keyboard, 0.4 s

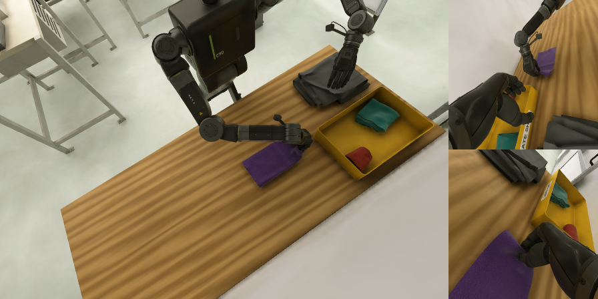R 213 946 432, -12 99 -8, 84 15 52, 3, tips 13 34 125, 16 53 126, 3 51 126, -12 47 122, -28 49 109. L 367 775 644, -9 98 -19, 41 21 89, 52, tips 15 -13 124, 21 -81 125, 4 -81 125, -13 -81 122, -28 -83 110. Base. Camera 1786, -12 91 40, 99 14 0

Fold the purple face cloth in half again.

R> a11 r14 s6 i3 l5 x3 L> x1
